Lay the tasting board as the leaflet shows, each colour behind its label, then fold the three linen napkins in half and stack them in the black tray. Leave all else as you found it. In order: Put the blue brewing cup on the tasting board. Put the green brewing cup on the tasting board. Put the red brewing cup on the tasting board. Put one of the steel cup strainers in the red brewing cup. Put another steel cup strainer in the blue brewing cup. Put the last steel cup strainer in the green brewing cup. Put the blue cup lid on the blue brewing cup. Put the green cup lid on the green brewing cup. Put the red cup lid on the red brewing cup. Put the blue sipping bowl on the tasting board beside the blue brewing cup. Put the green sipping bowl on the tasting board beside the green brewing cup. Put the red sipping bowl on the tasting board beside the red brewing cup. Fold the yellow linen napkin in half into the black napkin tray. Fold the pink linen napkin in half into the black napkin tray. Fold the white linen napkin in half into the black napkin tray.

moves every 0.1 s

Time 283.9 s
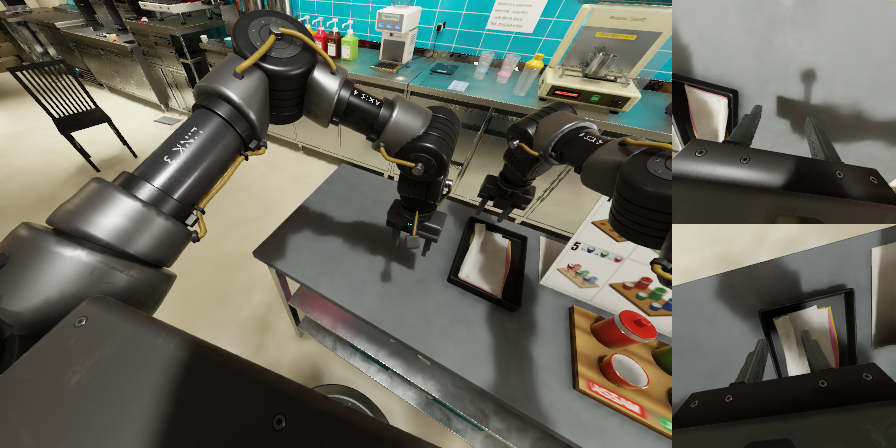C549 R613629368512599512585496448047e599547300 L544619335514599504415510552060e479527339 E520549

R512511496501500502500 L469494497499500504500
R512512496500500503500 L469495497499501504500
R512512497 L469494497499501503504
R508512498500500502500 L469494497499500503500e479489503
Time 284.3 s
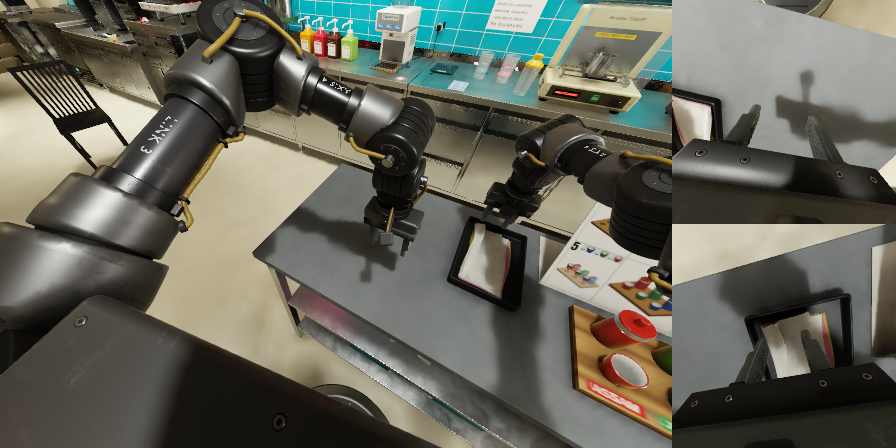C549 R618634367508599512585499448047e601551300 L530617334509600503415506552064e470524342 E520549

R505512498 L471495497499500503500
R503512498 L473495497499500503500
R502512499 L476495498499500503503
R501512500 L478496498499500503500
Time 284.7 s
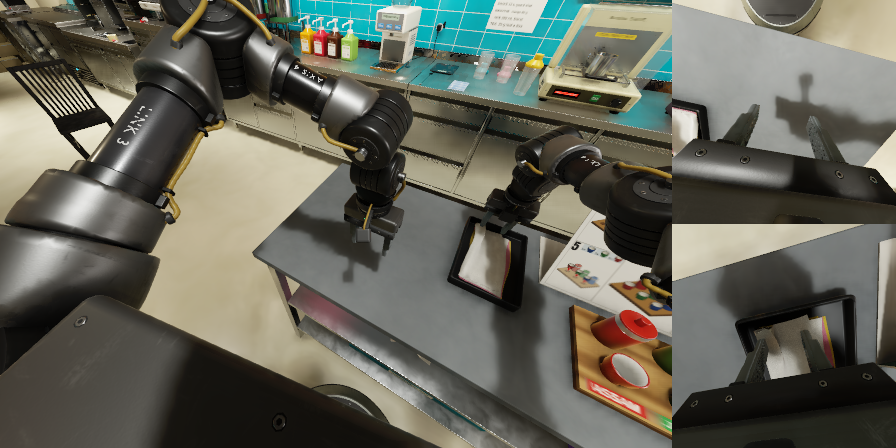C549 R619639366507599512585500448047e602554299 L519614332505600501415504552067e462520343 E520549

R500511500 L479496498499500503500
R499509501 L481496498
R500509500 L483496498500500502500
R500508500 L486497498
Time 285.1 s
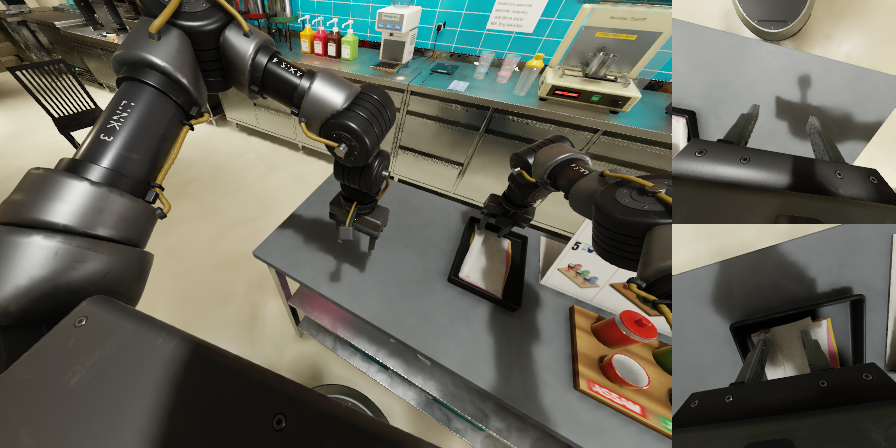C549 R619644366507599512585500448047e601558300 L511613332502600501415501552067e456518344 E520549

R500507500 L488498499499500502503
R500505500 L490498499
R500504500 L492498499
R500503500 L494499499
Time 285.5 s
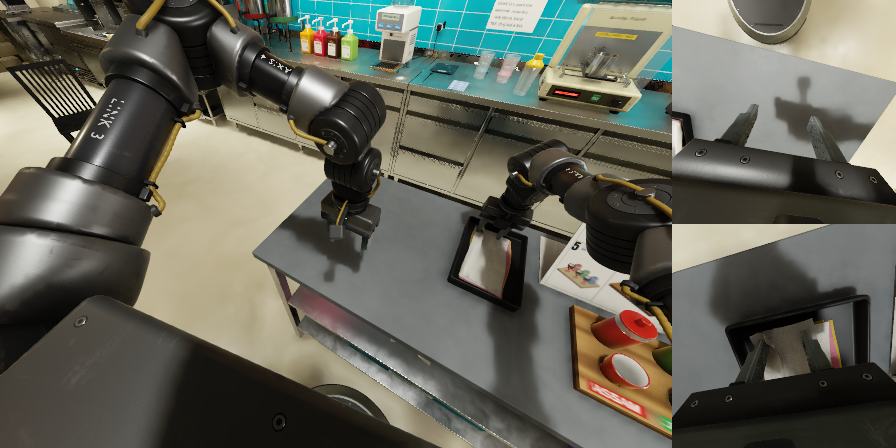C549 R619646366507599512585500448047e600560300 L507612331501600500415501552070e452517344 E520549

R499503500 L496499499500500501500
L498500500
hold
hold
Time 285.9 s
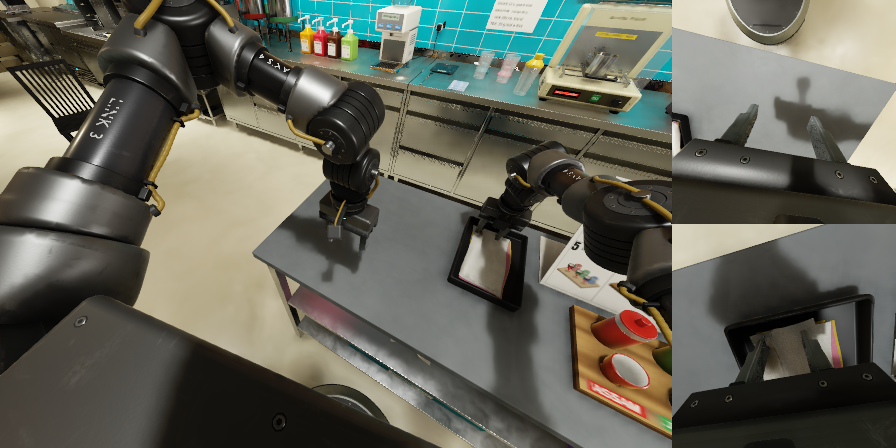C549 R619647366507599512585500448047e599560300 L506612331500600500415500552070e452517344 E520549

hold
R500500500
R500502500
hold
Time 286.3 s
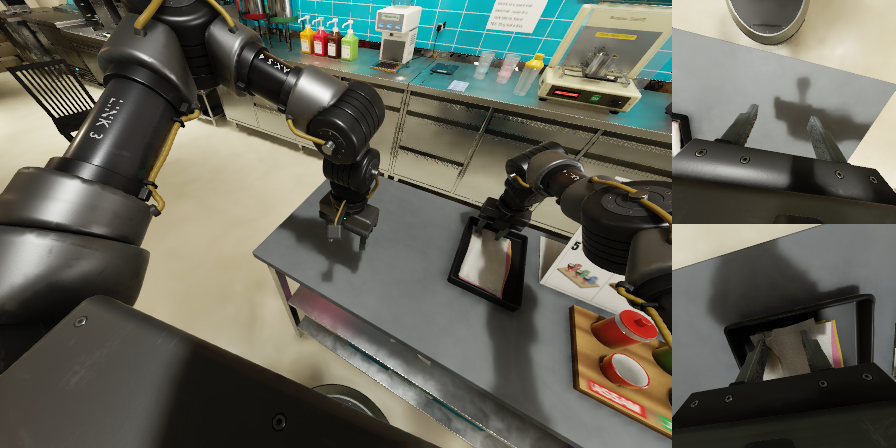C549 R619647366507599512585500448047e599561300 L506612331500600500415500552070e452517344 E520549

R501502500
hold
hold
hold
R501502499500500500503
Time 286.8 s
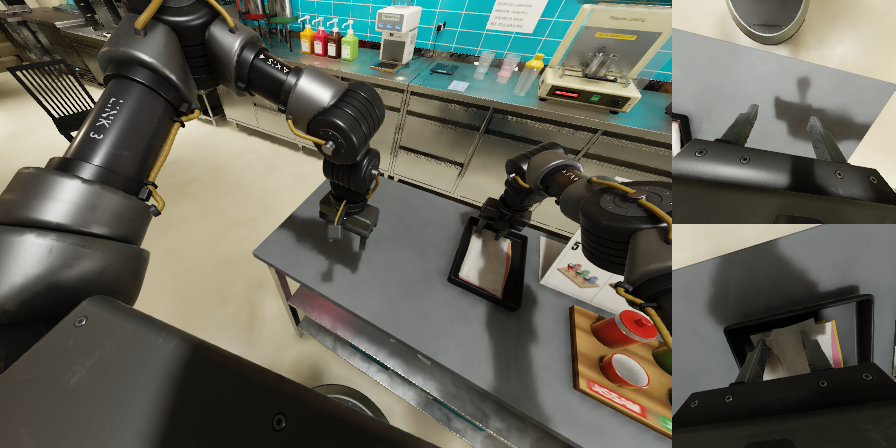C549 R619647366507599512585500448047e599561300 L506612331500600500415500552070e452517344 E520549

R502502499500500500507
R503502499
R502502499500500500504
R503502498
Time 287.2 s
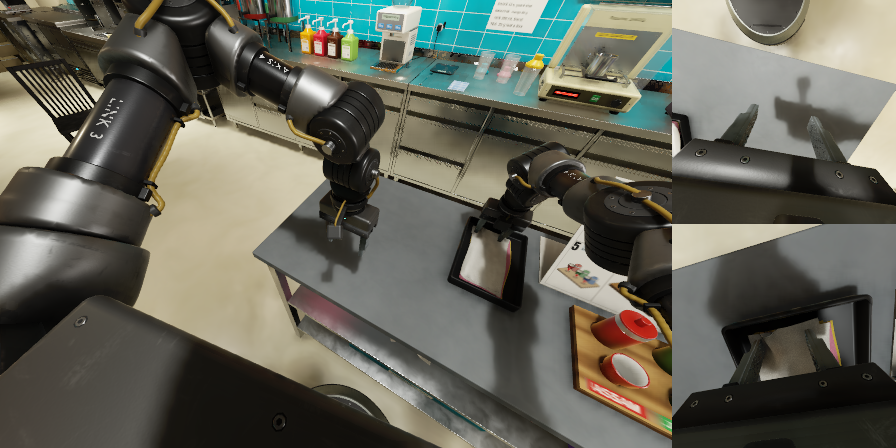C549 R620647366508599512585500448057e600561300 L506612331500600500415500552070e452517344 E520549

R503502498500500500505
R503502498
hold
R502502499
hold
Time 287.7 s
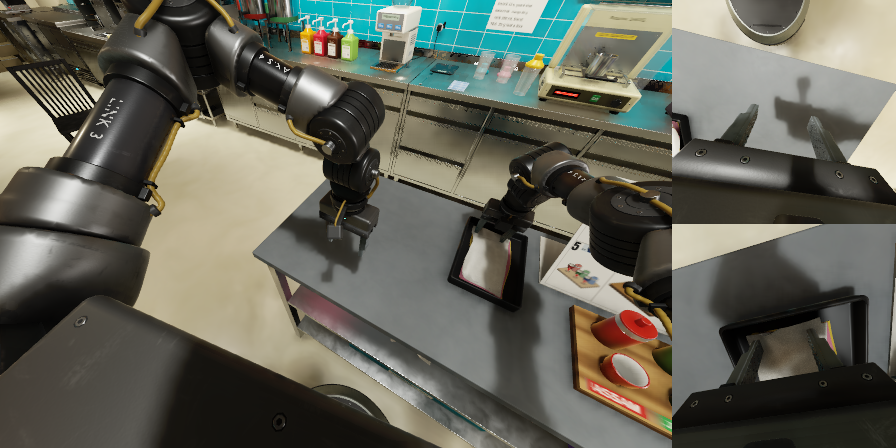C549 R621647366508599512585500448062e601560299 L506612331500600500415500552070e452517344 E520549

R502502499
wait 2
R501499499
R501495499
R501491500
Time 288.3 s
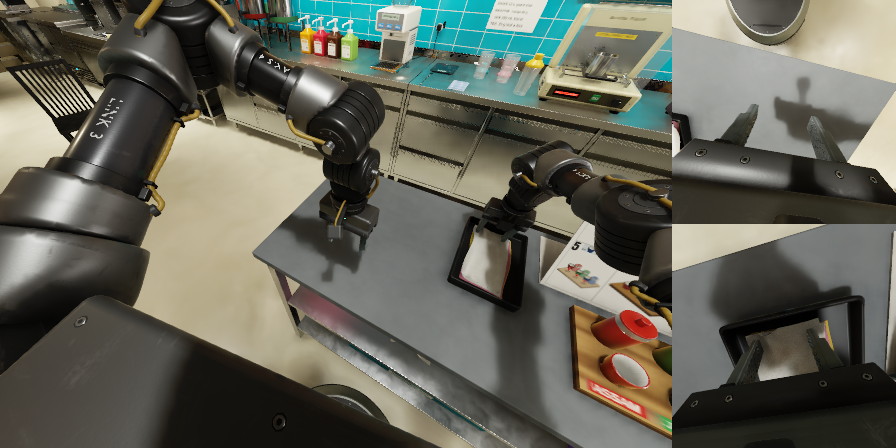C549 R621645365508599512585500448062e602559299 L506612331500600500415500552070e452517344 E520549

R500487500
R500484500
R500481500
R499479499
